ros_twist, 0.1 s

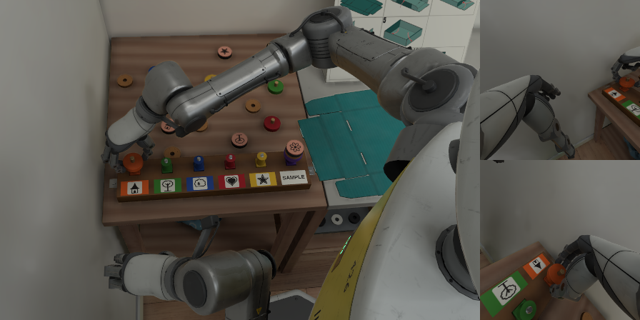R 605 -149 845, 1 0 -100, 60 80 0, 41, tips 14 21 134, 26 79 135, 7 79 136, -11 43 71. L 410 46 926, 19 -29 -94, -86 -51 -2, 104, tips 9 10 133, 25 -112 135, 6 -113 135, -11 -113 131. Base. Camera 202 209 1718, 19 -48 -86, -88 -47 7

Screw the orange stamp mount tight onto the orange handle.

right_twist: {linear: {x: 0.007, y: 0.002, z: 0.000}, angular: {x: 0.01, y: 0.01, z: -1.46}}
right_gripper: {position: 0.034}
right_thumb: {thumb_x: 0.000, thumb_y: 0.102, thumb_z: -0.019}
right_index: {index_x: -0.009, index_y: -0.036, index_z: -0.009}
right_middle: {middle_x: 0.000, middle_y: -0.036, middle_z: -0.019}
right_ring: {ring_x: 0.000, ring_y: 0.000, ring_z: 0.000}
left_twist: {linear: {x: 0.000, y: 0.000, z: 0.000}, angular: {x: 0.00, y: 0.00, z: 0.00}}
left_gripper: {position: 0.104}
left_thumb: {thumb_x: 0.000, thumb_y: 0.000, thumb_z: 0.000}
left_index: {index_x: 0.000, index_y: 0.000, index_z: 0.000}
left_middle: {middle_x: 0.000, middle_y: 0.000, middle_z: 0.000}
left_ring: {ring_x: 0.000, ring_y: 0.000, ring_z: 0.000}
cmd_vel: {linear: {x: 0.000, y: 0.000}, angular: {z: 0.00}}
